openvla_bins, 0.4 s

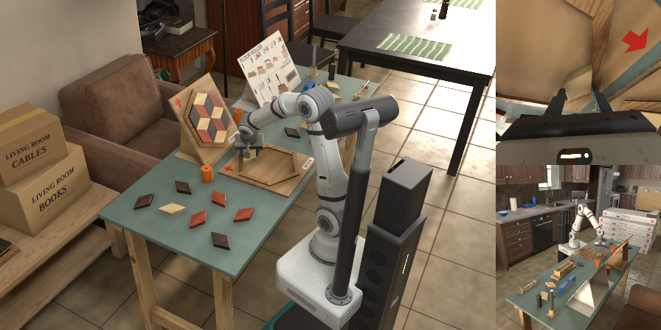R 6 -50 1978, 2 45 89, -100 1 2, 50. Base. Camera 1179, 0 -80 -60

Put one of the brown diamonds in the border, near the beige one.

128 126 127 128 128 128 151 128 128 128
